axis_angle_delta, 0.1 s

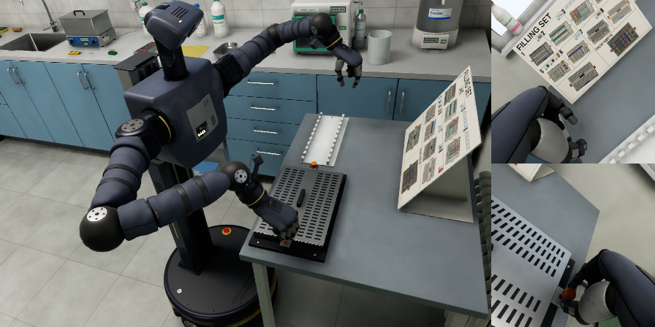R 501 -205 949, 0 0 -100, 99 17 0, 5, tips 15 34 125, 15 63 125, 7 45 64, -10 42 58, -22 41 52. L 455 399 1082, 1 0 -100, -100 0 -1, 14, tips 15 -27 124, 15 -67 126, 7 -44 74, -10 -40 66, -21 -39 60. Base. Camera 834 -765 1707, -48 63 -61, 85 52 -13

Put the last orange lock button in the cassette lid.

right position: -0.1 0.1 -0.4; gripper: 0.0; thumb: 0.0 0.8 -0.2; index: 0.1 -0.8 -0.2; middle: 0.0 0.0 0.0; ring: 0.1 -0.1 0.1; little: 0.1 0.0 0.0
left position: 0.0 0.0 0.0; gripper: 1.4; thumb: 0.1 0.0 0.0; index: 0.0 -0.1 0.0; middle: 0.0 0.0 0.0; ring: 0.0 0.0 0.0; little: 0.0 0.0 -0.1
base: 0.0 0.0 0.0
